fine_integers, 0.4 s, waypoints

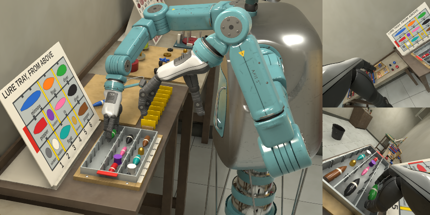R 476 -26 36, 1 2 -100, 21 98 2, 35, tips 15 12 124, 15 79 125, 6 45 64. L 309 475 389, 0 0 -100, -100 0 0, 96, tips 15 12 123, 21 -106 124, 4 -106 125. Base. Camera 352 1483 900, -2 -89 -45, -100 -1 5
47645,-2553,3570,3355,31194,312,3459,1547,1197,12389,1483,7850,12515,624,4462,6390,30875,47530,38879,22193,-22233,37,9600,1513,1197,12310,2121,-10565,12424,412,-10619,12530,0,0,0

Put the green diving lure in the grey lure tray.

47657,-2489,1952,3357,31181,321,1951,1519,2030,12354,1612,7076,12457,626,4471,6392,30870,47531,38882,22193,-22233,37,9600,1513,1197,12310,2121,-10565,12424,411,-10619,12530,10,-19,2
